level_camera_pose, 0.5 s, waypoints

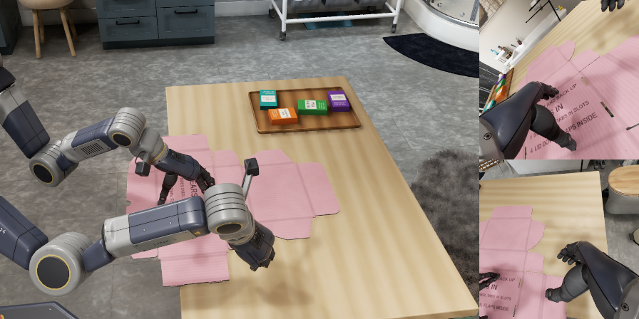R 8 825 811, -38 72 58, 86 50 -6, 69, tips 15 5 125, 21 89 125, 4 90 125, -12 90 122, -27 91 108. L -119 902 1019, 1 100 0, -99 1 -14, 96, tips 15 12 123, 21 -106 124, 4 -106 126, -13 -107 122, -28 -104 102. Base. Camera 1783, 1 61 79, 100 -1 0
R502706453462572558586550494069t500500500i500500500m500500500r500500500l500500500 L470725505501600500401501486096t500500500i500500500m500500500r500500500l500500500 B500500500

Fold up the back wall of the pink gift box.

R503708455461546580573568496069i500499500l500499501 L470727505508600501401508486096
